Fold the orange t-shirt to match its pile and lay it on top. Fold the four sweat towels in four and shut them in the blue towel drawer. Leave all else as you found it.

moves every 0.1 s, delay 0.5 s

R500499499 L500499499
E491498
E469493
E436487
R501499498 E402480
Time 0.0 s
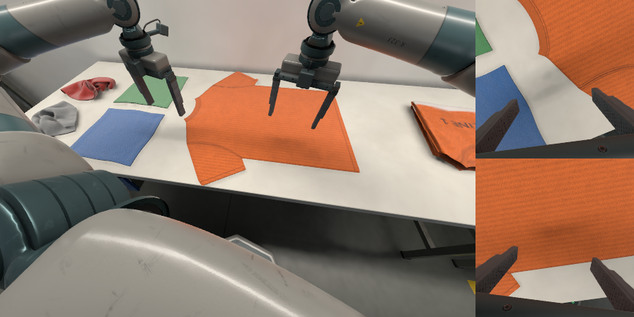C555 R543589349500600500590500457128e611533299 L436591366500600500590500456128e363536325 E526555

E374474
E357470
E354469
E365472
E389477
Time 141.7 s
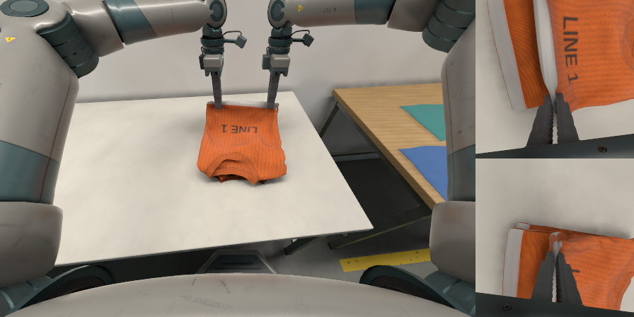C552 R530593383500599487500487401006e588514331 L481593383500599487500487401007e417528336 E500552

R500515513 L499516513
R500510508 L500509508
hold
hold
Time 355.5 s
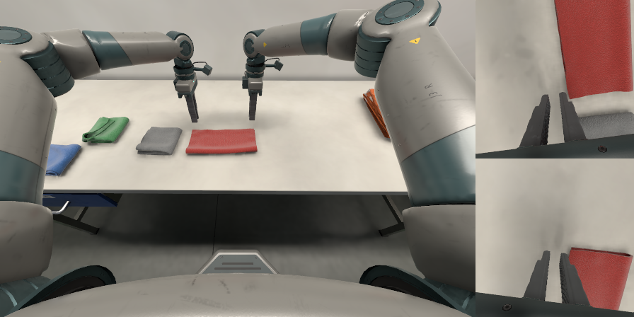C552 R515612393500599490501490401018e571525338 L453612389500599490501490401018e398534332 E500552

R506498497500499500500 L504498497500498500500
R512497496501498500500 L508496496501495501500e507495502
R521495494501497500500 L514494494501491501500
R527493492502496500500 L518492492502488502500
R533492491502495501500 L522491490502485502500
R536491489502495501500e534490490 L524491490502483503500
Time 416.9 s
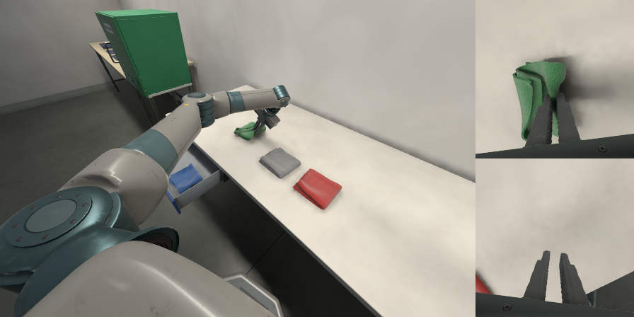C546 R647596277500600500506500400018e654523191 L521633431472591531561542433009e465567370 E532546

L473457500494500495500e477479502
L472461498494500495500
L469466497495500496500
L467471495496500496500
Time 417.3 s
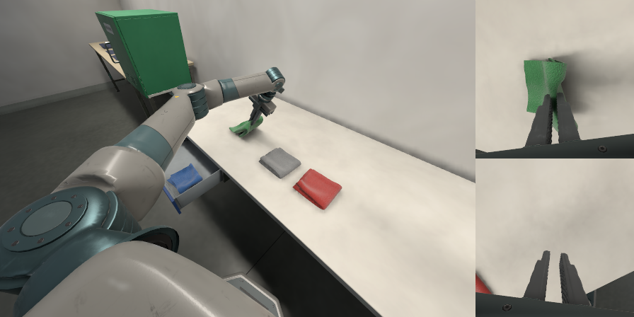C546 R647596277500600500506500400018e654523192 L516620434476593527563536431009e459560372 E532546

L464474492496500497500
L461476490497500497500
L457479487497500498500
L455481485497500498500
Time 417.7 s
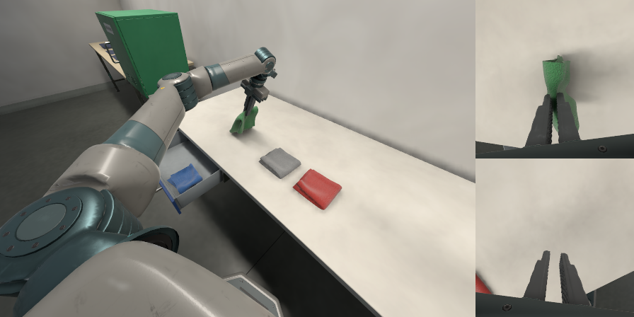C546 R647596277500600500506500400018e654523192 L507607434480596522565529430009e450554372 E532546

L455484484497500498500
L456487483497500498500e458493491
L462491485497500498500e463488491
L469494486e470489492
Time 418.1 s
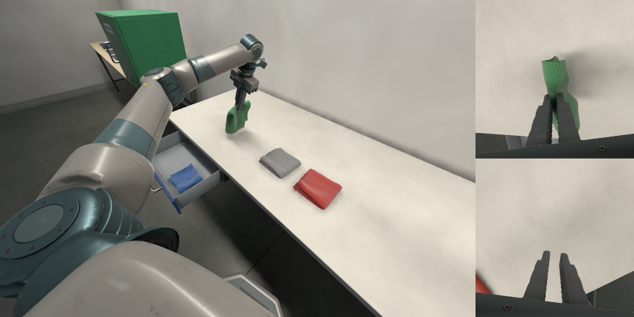C546 R647596277500600500506500400018e654523192 L496600432483597519565526429009e438551371 E532546

L480497490
L489498494
hold
hold
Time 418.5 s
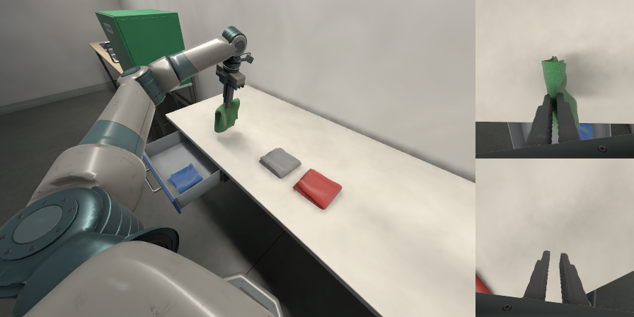C546 R647595277500600500506500400018e655523192 L483595427485597517566523428009e424549369 E532546

hold
L499499499499500499500
hold
hold
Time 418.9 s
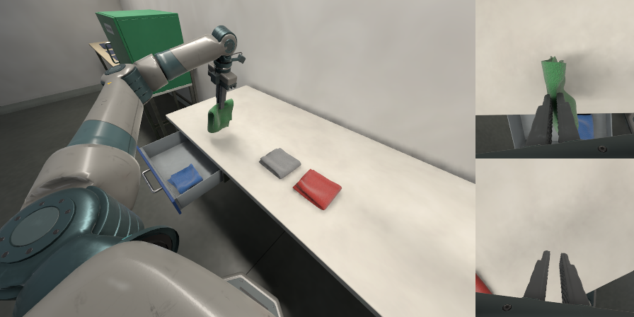C546 R647596277500600500506500400018e655523192 L478596425486598516566521428009e419548367 E532546

hold
hold
hold
hold
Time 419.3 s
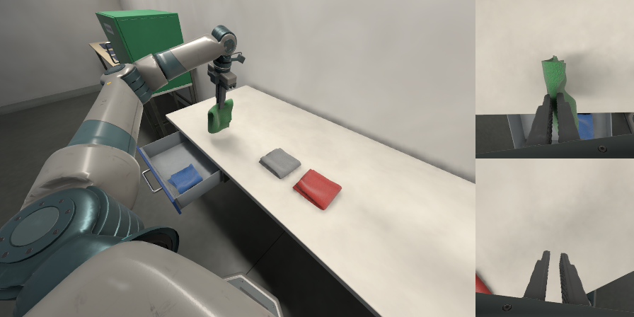C546 R647596277500600500506500400018e655523192 L478595425486598515566521428009e419548367 E532546

hold
hold
hold
hold
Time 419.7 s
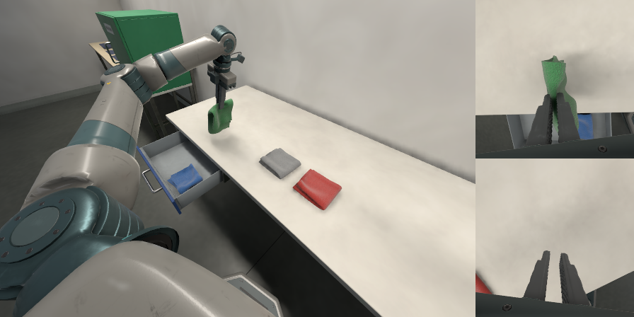C546 R647596277500600500506500400018e655523192 L478596425486598515566521428009e419548367 E532546

hold
hold
hold
hold
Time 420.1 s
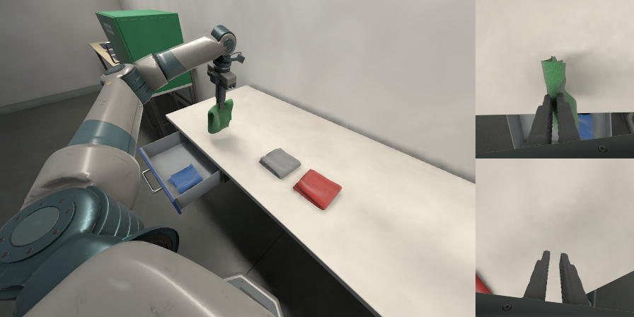C546 R647596277500600500506500400018e655523192 L478596425486598515566521428009e419548367 E532546

L495500502501500501500
L490501506503500502500
L484503509505500504500
L481505511507500506500
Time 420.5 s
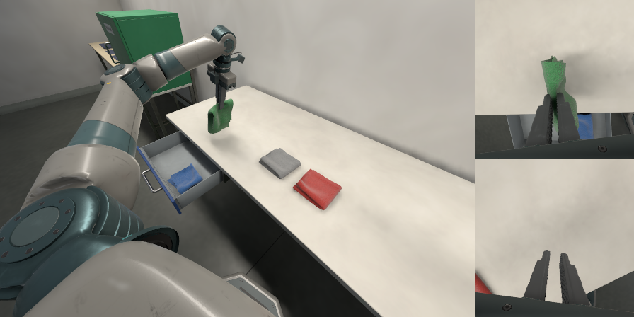C546 R647596277500600500506500400018e655523192 L478596425486598515566521428009e419548367 E532546

L479508511508501508500
L479510511509501509500
L481512508510500509500
L484514506511500509500
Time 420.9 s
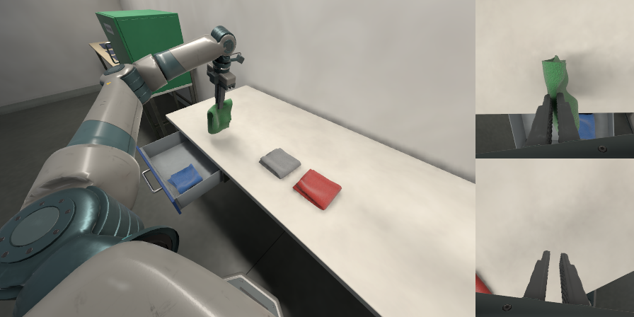C546 R647596277500600500506500400018e655523192 L475596427484597518566524428009e418549367 E532546

L487515502512500510500
L491518498511500510500
L495520492511500510500
L499522487511500510500
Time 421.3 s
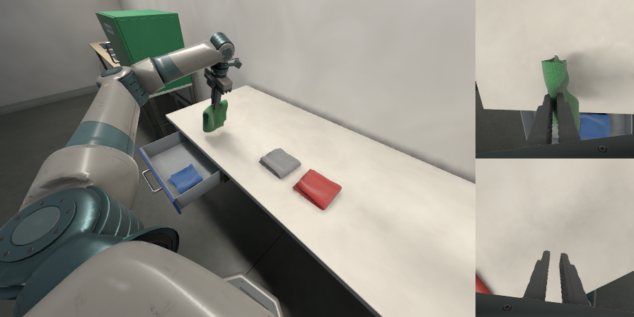C546 R647596277500600500506500400018e655523192 L469599430476594526563535431009e415550366 E532546

L503523482510500509500e506509503
L507523479509500508500
L513521477506500506500
L518520475
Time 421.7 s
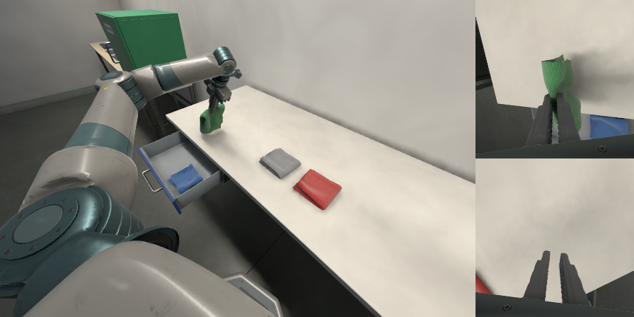C546 R647596277500600500506500400018e655523192 L466605430467587537559549436009e413553365 E532546

L522519473
L525519472
L525519472499500499500e520502506
L525519472497500498500e520499506
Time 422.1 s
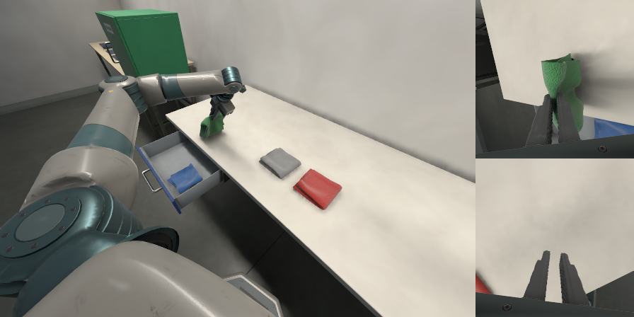C546 R647596277500600500506500400018e655523192 L468611425460580545554560441009e415555366 E532546

L524520472496500496500e518498505
L524521472495500496500e516506504
L524522472495500495500e514511503
L523523473494500495500e515512503
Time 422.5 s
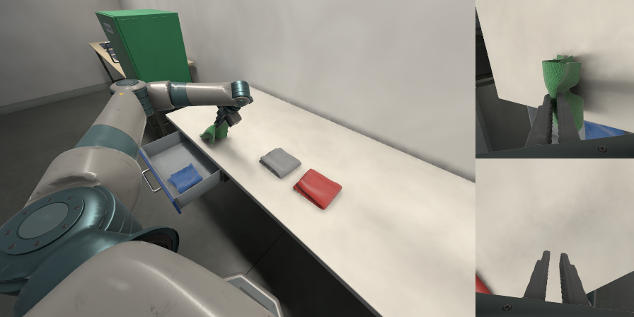C546 R647596277500600500506500400018e655523192 L475618417459579546553562442009e420558368 E532546

L523525473494500495500
L522525474494500495500
L520525476494500495500
L518524479495500495500
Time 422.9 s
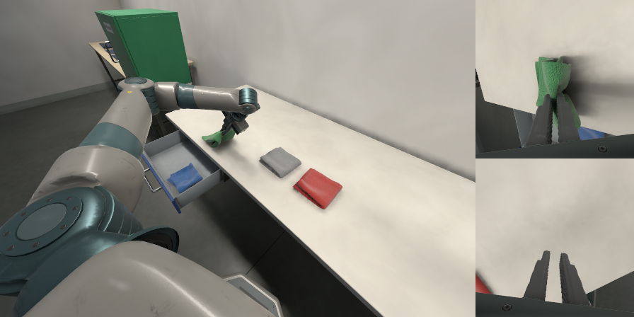C546 R647595277500600500506500400018e654523192 L483624408462582542555557439009e424559369 E532546

L514521483495500495500
L511517486496500495500
L507511490
hold
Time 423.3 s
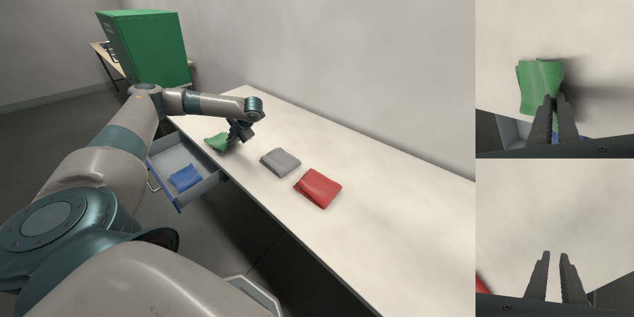C546 R647595277500600500506500400018e654523192 L491633399466587536558549435009e429562370 E532546

hold
L500500499499500499500
hold
hold
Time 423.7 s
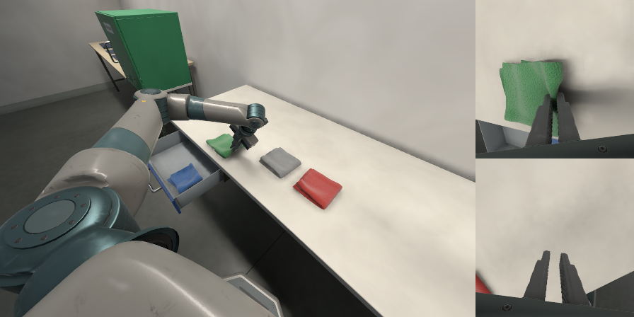C546 R647595277500600500506500400018e654523192 L494638396470589533560545434009e430566370 E532546

L499501499499500500531
L499502499
hold
hold
hold
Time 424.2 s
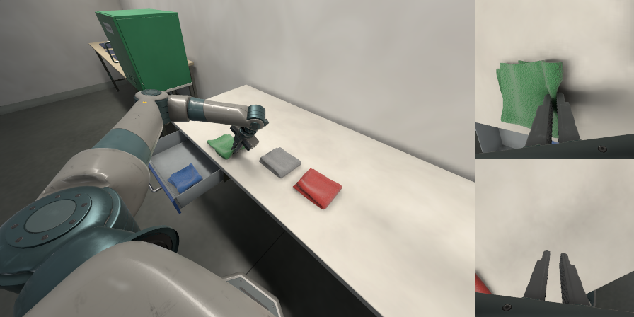C546 R647595277500600500506500400018e655523192 L495638395470590533560544434009e430566370 E532546

hold
hold
hold
L502493496500500499500
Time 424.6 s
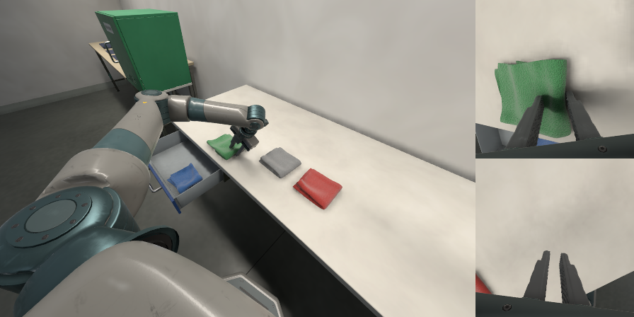C546 R647595277500600500506500400018e654523192 L495639395470590532560544433040e430567370 E532546

L506486493499500499500
L509476489498500498500
L510471488497500497500
L507468491496500496500
L502469496494500494500
L494471505492500492500
L487473513490500491500e471486494
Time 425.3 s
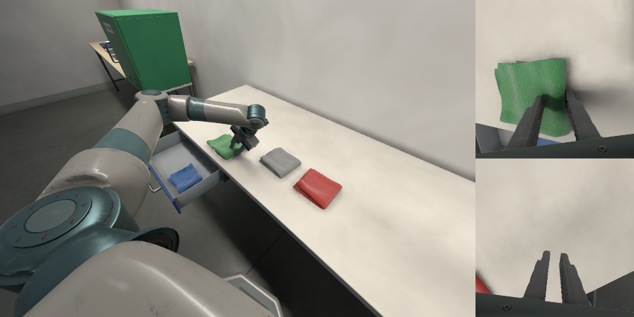C546 R647595277500600500506500400018e655523192 L496637394471590532561543433040e431565370 E532546

L479477521489500490500e466487492
L475481526488500489500e466489491
L473487528488500489500
L473491529489500489500
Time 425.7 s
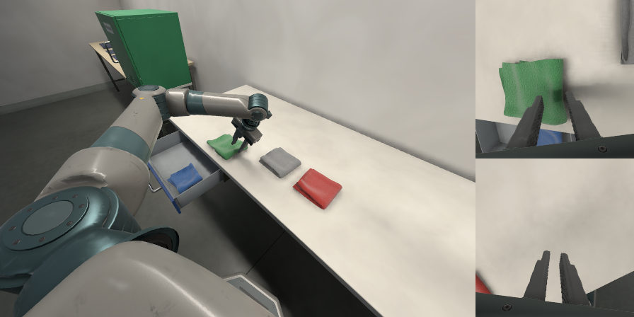C546 R647595277500600500506500400018e654523192 L498628392475593527562537431040e428561370 E532546

L473496529490500490500
L473500528490500491500
L473504528490500491500
L472507529491500491503
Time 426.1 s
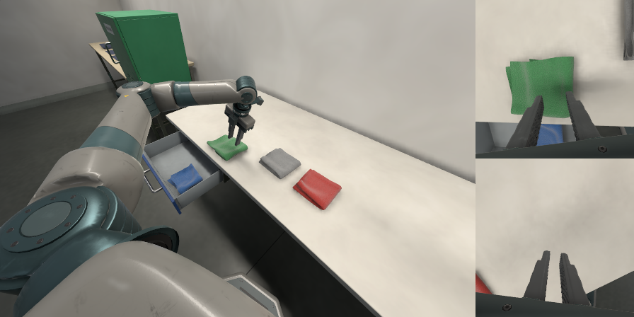C546 R647596277500600500506500400018e655523192 L492622398485598516566521428040e418559367 E532546

L473510528491500491500
L474511526492500492500
L478511522493500493500
L483511518495500495500
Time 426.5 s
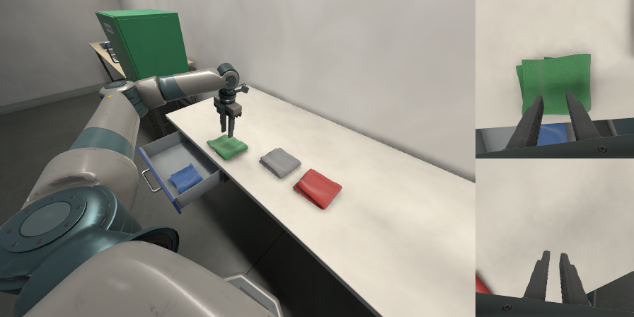C546 R647596277500600500506500400018e655523192 L484620407496600504567505426040e411559364 E532546

L489507512
L494504506499500498500
hold
hold
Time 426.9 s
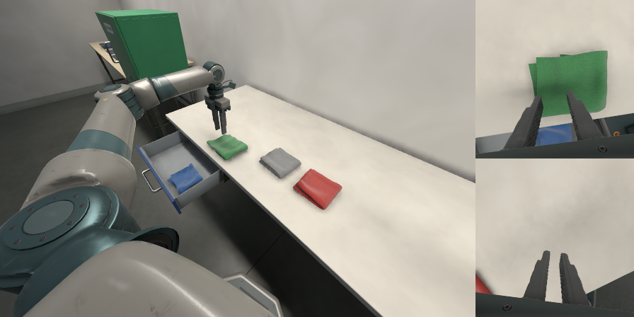C546 R647596277500600500506500400018e655523192 L476623416506600493567491426043e409561363 E532546

hold
hold
hold
hold
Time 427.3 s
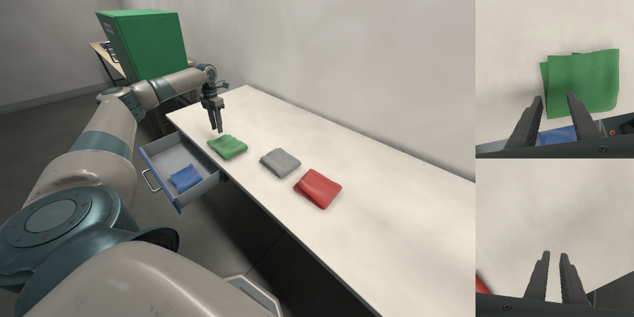C546 R647596277500600500506500400018e655523192 L472626420509599489566486426043e409562363 E532546

L501498498
hold
hold
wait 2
L501503499
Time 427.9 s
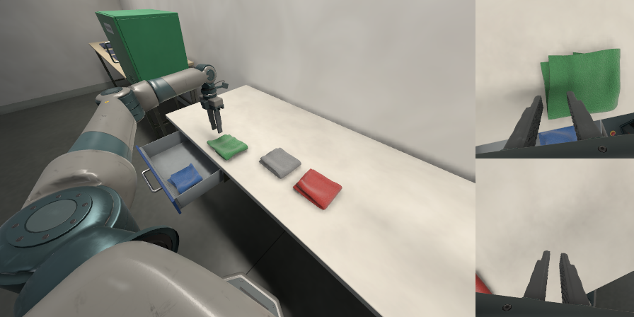C546 R647596277500600500506500400018e655523192 L472626420510599490566486427043e409562363 E532546

L502508499
L503515500
L504520500e506505502
L504524500
L503526500
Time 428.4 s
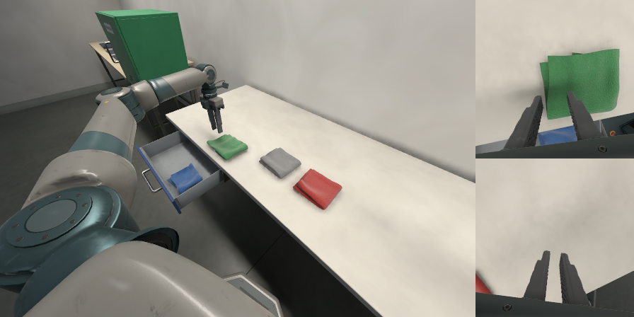C546 R647596277500600500506500400018e655523192 L473626420510599490566486427043e409562363 E532546

L502527500
L500527499
L500523499
L500517499
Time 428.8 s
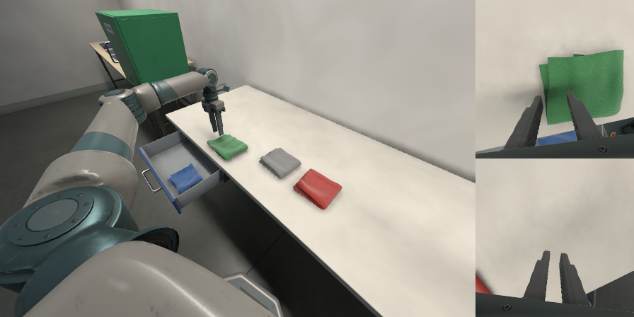C546 R647595277500600500506500400018e655523192 L474632420510599489566486427043e410564364 E532546

L500510499
L500505499500500500497
L500504499500500500496
hold
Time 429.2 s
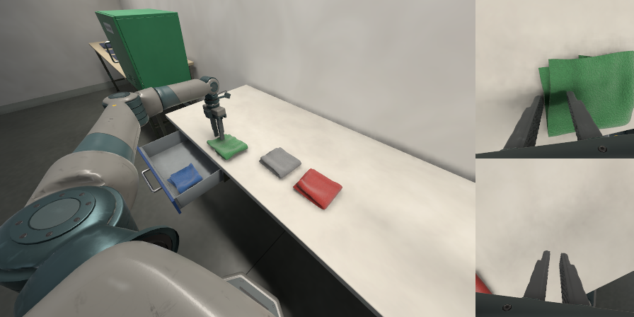C546 R647595277500600500506500400018e655523192 L474640420510599489566486427043e411567364 E532546

L500504498500500500503
hold
hold
hold
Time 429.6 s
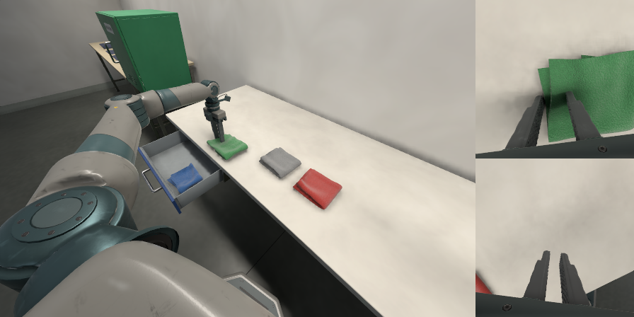C546 R647595277500600500506500400018e655523192 L474642421509599490566486427039e411568364 E532546

hold
L500504499499500499493
L501504498498500498490
L502504497
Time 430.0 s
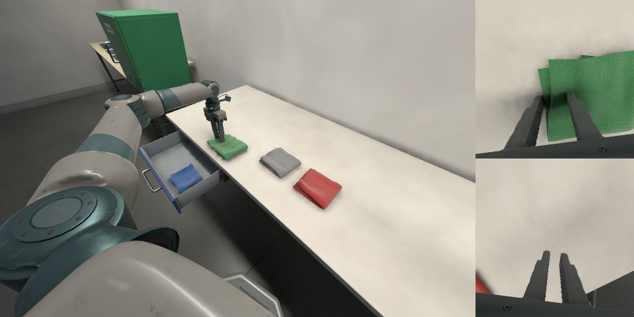C546 R647595277500600500506500400018e655523192 L474642420509599490567487427042e411568364 E532546

L503503496498500498492
L503504495
L503503495498500498496
L504503494
L503503495498500498495
L503503494
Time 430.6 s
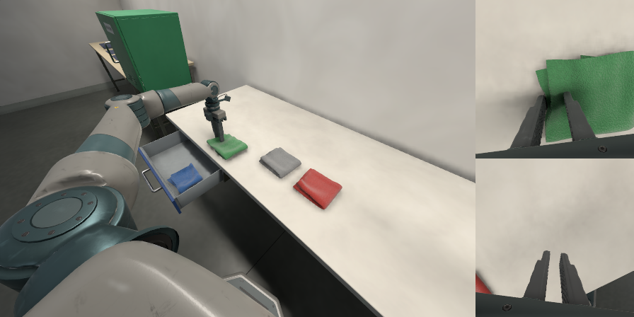C546 R648595277500600500506500400018e655523192 L475642420510599489566485427025e411568364 E532546

L503503495498500499492
L503503495498500499492
L502504495498500499495
L501504496499500499495
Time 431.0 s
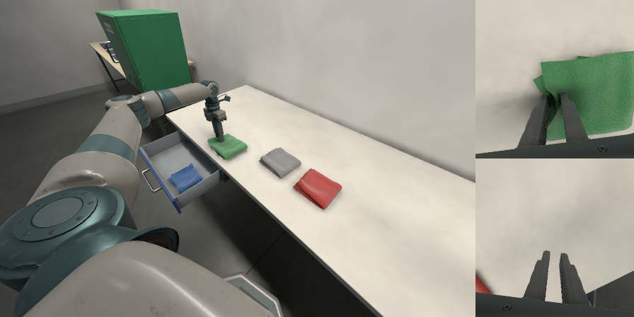C546 R647595277500600500506500400018e655523192 L476642419512598487566482427016e411568364 E532546

hold
L500504497
hold
hold
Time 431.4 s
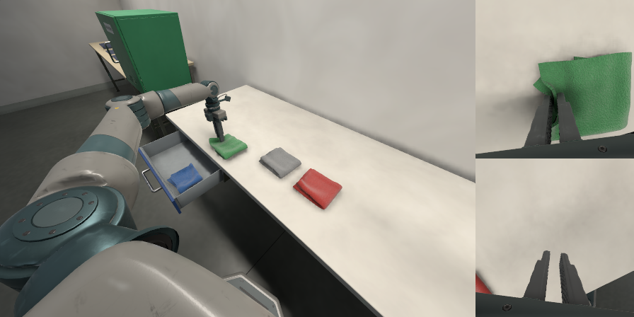C546 R647595277500600500506500400018e655523192 L477641418514598486566480428008e411568364 E532546

hold
hold
L500498497498500500500
L501491496497500499500
L503482494496500498500
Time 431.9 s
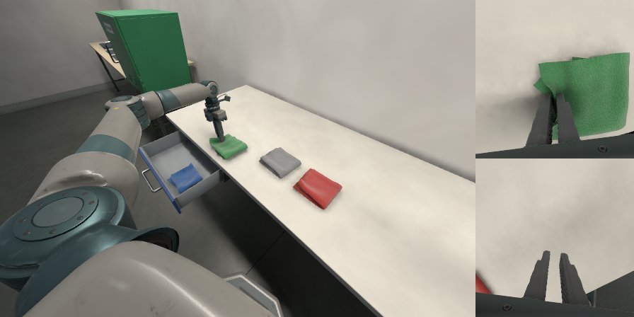C546 R647595277500600500506500400018e655523192 L477641418515598485566479428008e411569364 E532546

L505475492495500496500
L507468490495500495500
L510464488494500495500
L513463485495501495500
L516464482495501496500e503488502
L519465479496500496500
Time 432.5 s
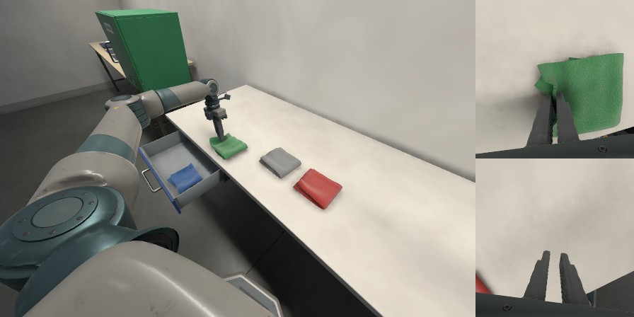C546 R647595277500600500506500400018e655523192 L478638416516597482565476428007e411568363 E532546

L521467476496500497500
L522473473496500497500
L523480472
L524487472
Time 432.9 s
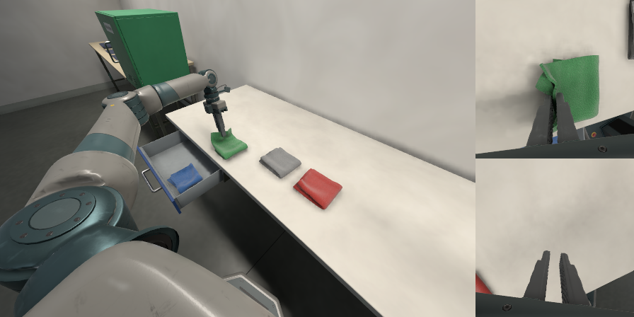C546 R647595277500600500506500400018e655523192 L481627413521595477564469430007e411565364 E532546

L524492472500500500500
L525495471501500501500
L525497471502500502500
L525498471502500502500e508498503
